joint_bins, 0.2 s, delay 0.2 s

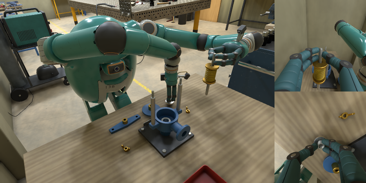R joints 137 12 -98 90 -71 65 -45, 351 169 40, 0 1 -100, 82 -57 0, 9, tips 0 -14 145, 12 12 147, -12 13 146. L joints 63 70 -16 88 -25 70 -159, 532 186 297, -1 -100 -1, -100 1 1, 5, tips 0 12 145, 12 -10 146, -12 -10 147. Torso joints 382. Base. Camera 822 -314 536, -70 44 -56, 57 82 -6

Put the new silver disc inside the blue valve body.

138 146 133 141 137 134 124 0 128 128 128 128 128 128 128 128 128 129 128 128 128 128 128 128 0 128 128 128 128 128 128 128 128 128 127 128 128 128
